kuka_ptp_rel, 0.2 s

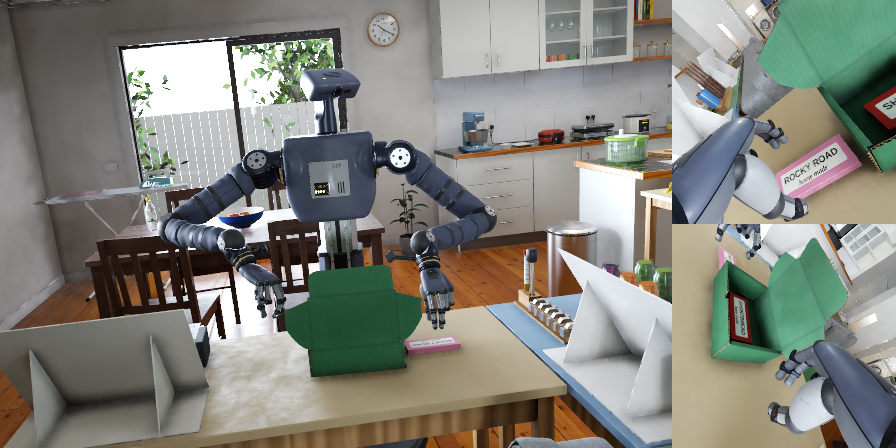R joints 38 57 -56 117 56 -44 -9, 494 -164 140, 25 1 -97, 51 85 14, 29, tips 15 25 124, 23 69 125, 6 69 125, -10 40 66, -21 39 59. L joints 3 50 -33 123 4 -66 61, 459 263 73, 15 2 -99, -98 -13 -15, 75, tips 15 -2 124, 24 -91 125, 7 -92 125, -10 -40 66, -21 -39 60. Torso joints 752. Base. Camera 1851 113 659, -98 -6 -21, -4 99 -9

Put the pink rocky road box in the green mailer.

R: GRIP(28.9)
L: PTP_REL {A1 3.80, A2 1.00, A3 0.38, A4 -0.92, A5 8.12, A6 -3.32, A7 -3.46}
L: GRIP(74.6)
